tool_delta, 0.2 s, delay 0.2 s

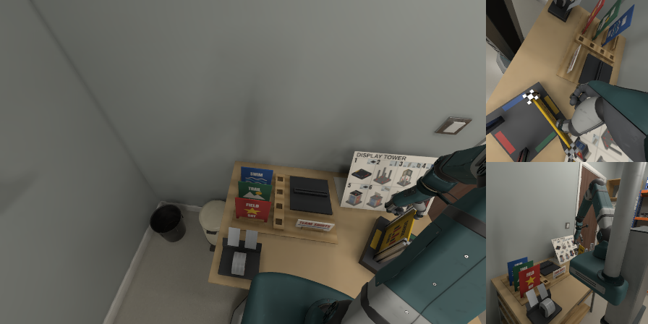R 585 647 298, 53 80 -28, -70 60 38, 21, tips 15 35 124, 23 69 92, 5 72 98. Base. Head 18 50. Camera 937, 0 77 64, 100 0 0

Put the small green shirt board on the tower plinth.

R515594433500473464501t500500500i500499501m500500500 B500500500
